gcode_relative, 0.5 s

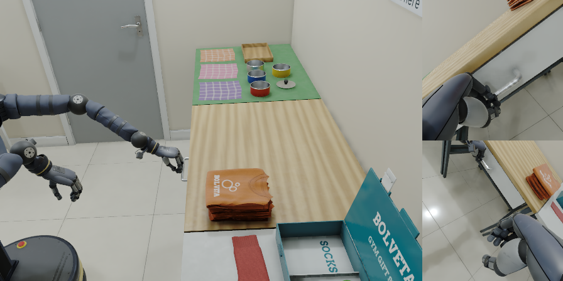R 465 -200 243, -16 -7 -98, 91 38 -18, 24, tips 15 27 124, 21 67 126, 4 67 125, -12 68 121, -28 70 109. L 805 167 39, 33 -10 -94, -94 8 -33, 0, tips 16 -42 123, 21 -53 126, 4 -43 121, -11 -45 119, -28 -53 109. Base. Camera 984 -1134 1052, -1 83 -55, 100 -2 -5

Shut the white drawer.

T1 G91 G1 X0.0 Y0.0 Z0.0 A0.0 B0.0 C0.0 S58.1
T1 M100 (thumb) -0.1 -20.3 -0.1
T1 M100 (index) 0.0 19.8 0.0
T1 M100 (middle) 0.0 16.9 0.5
T1 M100 (ring) 0.0 15.8 0.6
T1 M100 (little) -0.1 17.7 -0.5
T2 G91 G1 X-26.0 Y0.5 Z4.4 A0.4 B2.0 C-0.2 S2.7
T2 M100 (thumb) -0.1 10.7 1.9
T2 M100 (index) 0.5 -7.0 1.2
T2 M100 (middle) -0.6 -7.1 0.6
T2 M100 (ring) 0.1 -4.6 -0.7
T2 M100 (little) 0.0 -6.1 0.0
M100 (base) 0.2 0.0 0.0
